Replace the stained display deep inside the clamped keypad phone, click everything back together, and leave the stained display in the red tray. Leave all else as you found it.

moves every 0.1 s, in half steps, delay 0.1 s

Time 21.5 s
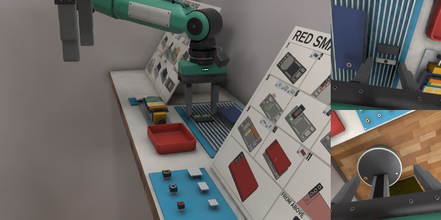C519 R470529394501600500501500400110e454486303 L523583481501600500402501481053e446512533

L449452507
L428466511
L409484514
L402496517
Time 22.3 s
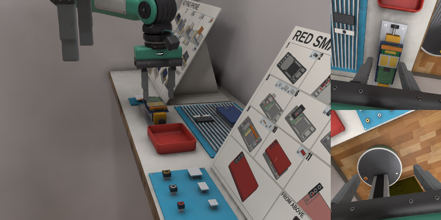C519 R469528394501600500501500400110e454486303 L495576486501600500402501481053e429511550

hold
L498502499
hold
hold
L498502499
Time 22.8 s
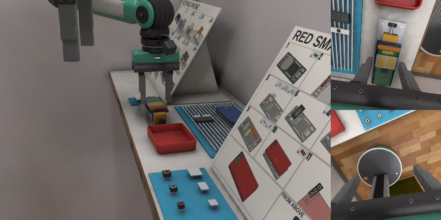C519 R470529394501600500501500400110e454486303 L495578486501600500402501481053e427512550

L498506499
L498508499
L497506501
L497504501
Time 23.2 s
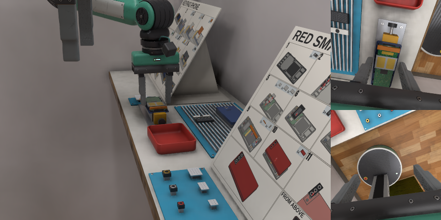C519 R470529394501600500501500400110e454486303 L495579486501600500402501481053e427512550

hold
hold
L498498499500500500480
hold
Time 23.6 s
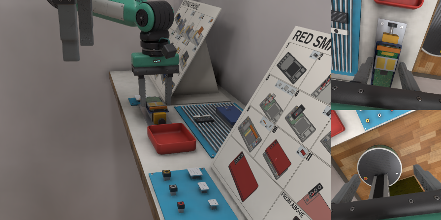C519 R470528394501600500501500400110e454486303 L495580486501600500402501481053e427512550

hold
hold
hold
hold
L498490499
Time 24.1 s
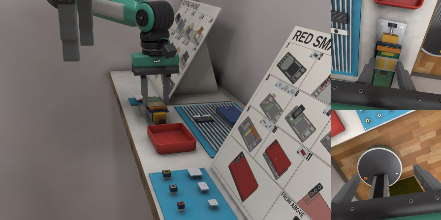C519 R470528394501600500501500400110e454486303 L495580486501600500402501481042e427512550

L500484500
L504478498
L512476491
L534480478
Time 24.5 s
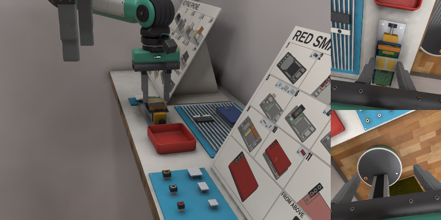C519 R470528394501600500501500400110e454486303 L495577486501600500402501481042e428512550

L558486464
L577492452
L588496445
L589504443
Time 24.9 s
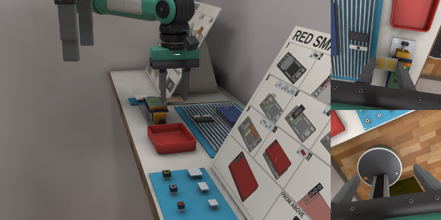C519 R470529394501600500501500400110e454486303 L508575478500600500402500481042e437513542

L581512448
L563526460
L544538472
L522542485
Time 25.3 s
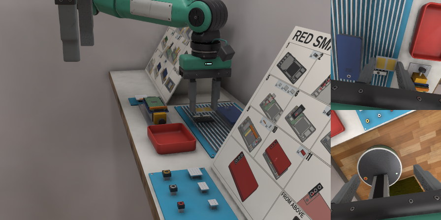C519 R470529394501600500501500400110e454486303 L524579468500600500402500481042e450513527

L507536495
L500526500
L497518501
hold
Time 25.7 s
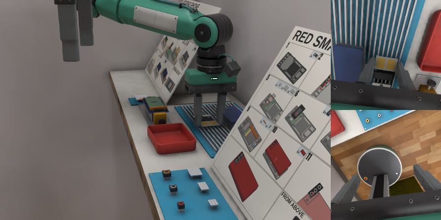C519 R470528394501600500501500400110e454486303 L526586466501600500402500481042e452514521

L499502502500500500510
hold
hold
hold
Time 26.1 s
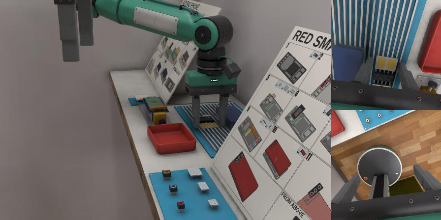C519 R470529394501600500501500400110e454486303 L527587466500600500402500481052e452514521

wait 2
L497486501
L495472501
L487454506
L472444512
L447450520
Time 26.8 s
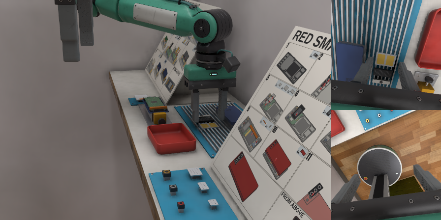C519 R470529394501600500501500400110e454486303 L526582467501600500402501481052e451513523

L423464529e458498564
L404482537
L401494539
L408506534
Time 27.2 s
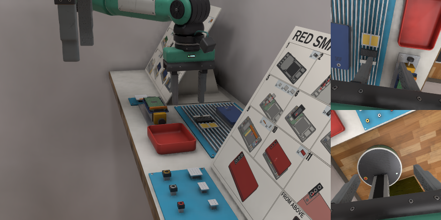C519 R470528394501600500501500400110e454486303 L512574472501600500402501481052e443513536

L428510528
L456514516
L482516508
L495512501
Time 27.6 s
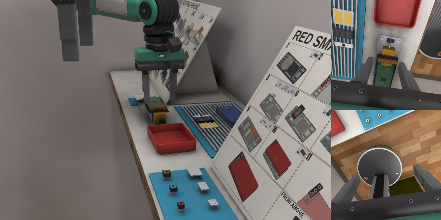C519 R469528394501600500501500400110e454486303 L497576478501600500402501481052e432513545

hold
hold
hold
L498502499
L498506499
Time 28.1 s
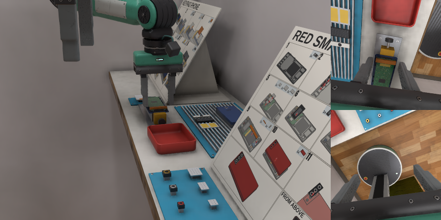C519 R470528394501600500501500400110e454486303 L496578478500600500402500481052e431514545

L498508499
L498506499
L498504499
hold
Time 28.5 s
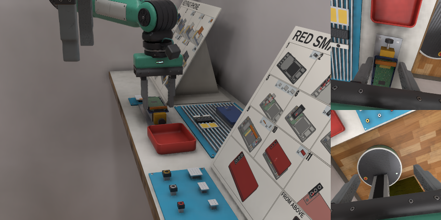C519 R470529394501600500501500400110e454486303 L496579478500600500402500481052e431514545

L497498501
L497498501500500500480
hold
hold
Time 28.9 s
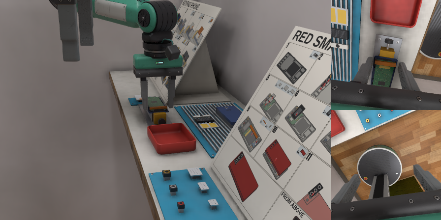C519 R470529394501600500501500400110e454486303 L496579478500600500402500481048e431514545

hold
hold
hold
L500490500
L500484500
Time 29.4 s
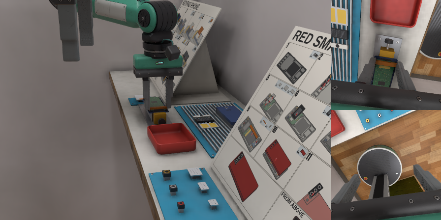C519 R470529394501600500501500400110e454486303 L496580478500600500402500481042e431514545

L507480495
L520480486
L542482471
L563488460
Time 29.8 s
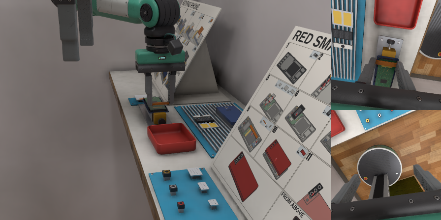C519 R469528394501600500501500400110e454486303 L498576477500600500402500481042e433514544

L579492451
L584498447
L582506446
L577514452
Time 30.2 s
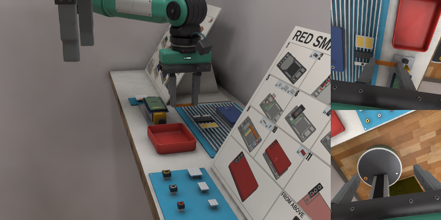C519 R470529394501600500501500400110e454486303 L514575467500600500402500481042e446514531

L559528463
L539538477
L519540488
L506532497
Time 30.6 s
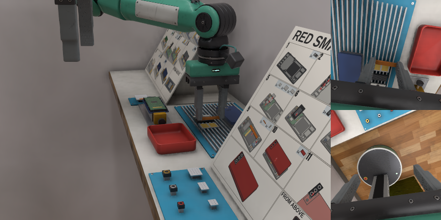C519 R470529394501600500501500400110e454486303 L527581459500600500402500481042e455513518

L500524500
L499514502
L497506501
L497502501500500500511
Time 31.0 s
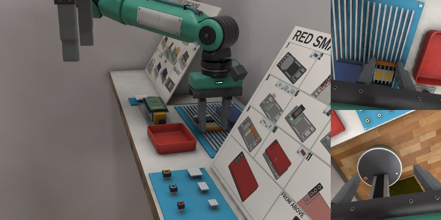C519 R470528394501600500501500400110e454486303 L528586458500600500402500481042e455514515

L497500501
hold
hold
hold
hold
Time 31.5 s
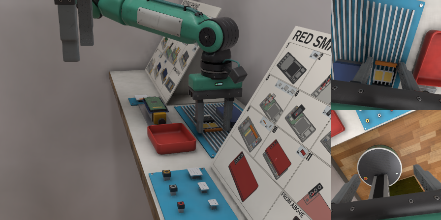C519 R470529394501600500501500400110e454486303 L528587458500600500402500481053e455514515

hold
L499486502
L496472502
L488456509
L476448518500500500494
L457454535
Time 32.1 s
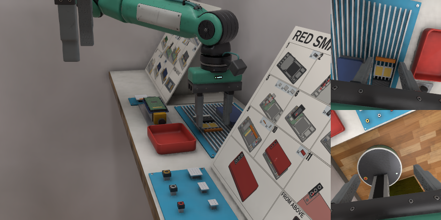C519 R470529394501600500501500400110e454486303 L527582459500600500402500481053e455513517

L437466552
L420484565
L415494571
L412500571
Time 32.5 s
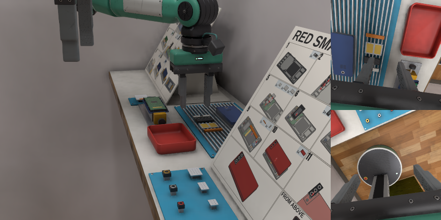C519 R470529394501600500501500400110e454486303 L516574469501600500402501481047e446513531

L416502569
L427508557
L443512546
L466516526
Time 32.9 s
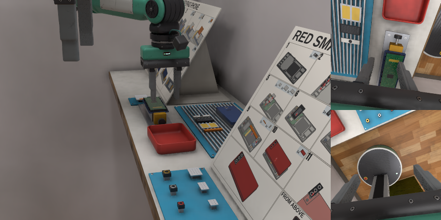C519 R469528394501600500501500400110e454486303 L499575482501600500402501481047e432512547

L485518510
L496512500
L498504499
hold
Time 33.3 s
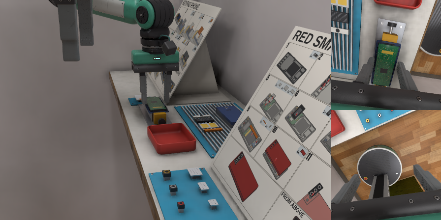C519 R470529394501600500501500400110e454486303 L495579486500600500402500481047e428512550

hold
L498502499
L498506499
L498508499
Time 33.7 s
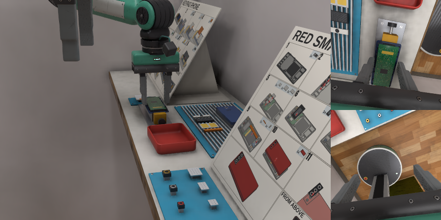C519 R470528394501600500501500400110e454486303 L495579486500600500402500481047e428512550

L497506501
hold
L499500502
L500500500500500500489
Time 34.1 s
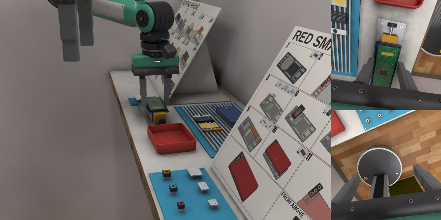C519 R470529394501600500501500400110e454486303 L495581486500600500402500481047e427512550

hold
hold
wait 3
L497490501
L498482499
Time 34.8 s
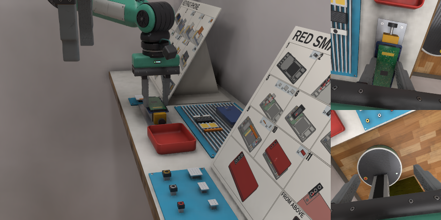C519 R470529394501600500501500400110e454486303 L495581486500600500402500481038e428512550

L500476496
L506476490
L522478471
L538484450
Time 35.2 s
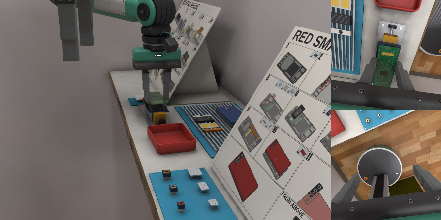C519 R469528394501600500501500400110e454486303 L496576485500600500402500481038e429511550

L555490430
L565494420
L569496413
L569496413
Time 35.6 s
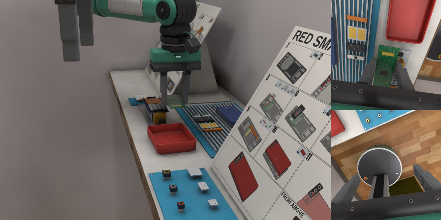C519 R470529394501600500501500400110e454486303 L508575470500600500402500481038e440514538

L568496412
L568498415
L567504417
L564510422
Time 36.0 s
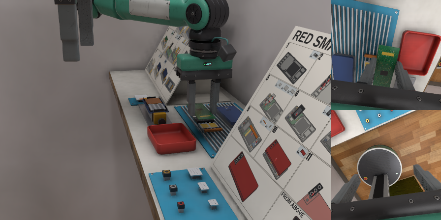C519 R470529394501600500501500400110e454486303 L523575452499600500402499481038e453514518

L550524439
L534538457
L518544478
L505538491
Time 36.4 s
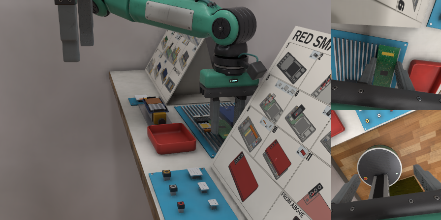C519 R470529393501600500501500400110e454486303 L532581439499600500402499481038e462511500

L499528502
L496518502
hold
L498502503500500500509
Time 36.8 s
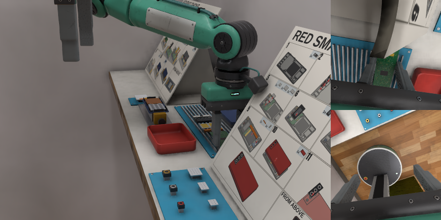C519 R470529394501600500501500400110e454486303 L533587439500600500402500481038e462511496

hold
hold
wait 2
L497486501
L496472502
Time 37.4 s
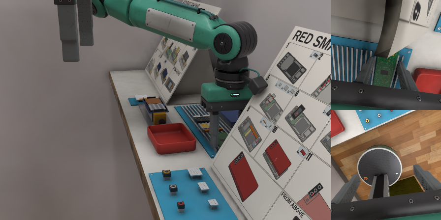C519 R470529393501600500501500400110e454486303 L533587439500600500402500481047e462511496

L491454511503498499500
L480446526504500500500
L465452549510500503500
L450466570514500504500
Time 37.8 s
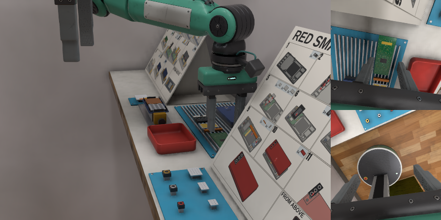C519 R470529393501600500501500400110e454486303 L530577442500600502402500481047e461511502

L441482586519500504500
L433494595522500506500
L428498599524500507500
L428498599523500504500e468498574
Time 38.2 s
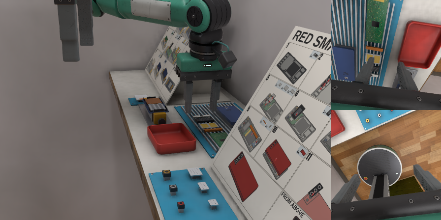C519 R470529394501600500501500400110e454486303 L518574460497599516402500481047e455513516

L431498599523500504500
L428500599522500506500
L428500599524500507500
L431500594522500506500
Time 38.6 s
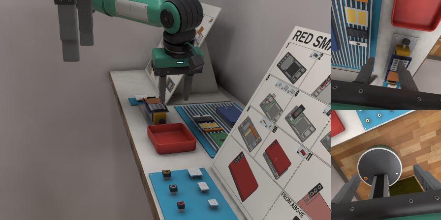C519 R470529394501600500501500400110e454486303 L504574481494595531402501481047e448512532

L442504580520500505500
L454508563516500505500
L472514537
L488516516
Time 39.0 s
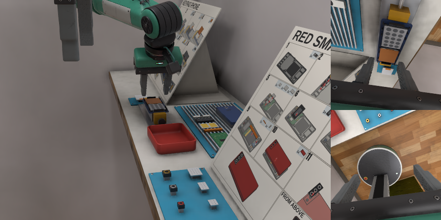C519 R470528394501600500501500400110e454486303 L493575496492590543402500481047e440510543

L495512504502500501500
hold
hold
R497498501
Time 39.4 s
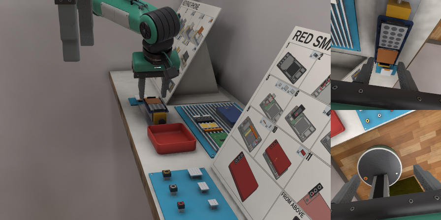C519 R470529394501600500501500400110e454486303 L492578497491589544402500481047e439511544

hold
L498502499
L498508499
L498510499
L499508502
L499504502
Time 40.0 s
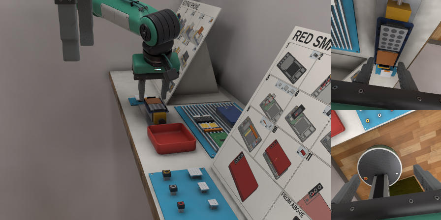C519 R470528394501600500501500400110e454486303 L492579497491589544402500481047e439511543

hold
hold
L498498499501498498489
hold
